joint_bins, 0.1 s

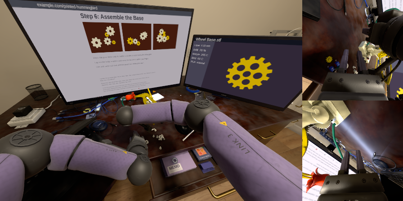R joints 97 13 -104 80 -138 67 29, 540 -19 71, 72 -6 -69, -55 56 -62, 16. L joints 98 7 -120 111 19 -93 -1, 429 -21 57, 90 2 -44, 38 -55 74, 21. Torso joints 243. Head -15 34. Camera 155 -24 422, 80 -21 -57, -26 -97 0

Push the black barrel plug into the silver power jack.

124 129 134 120 142 113 116 61 141 138 124 136 138 147 102 79 128 128 128
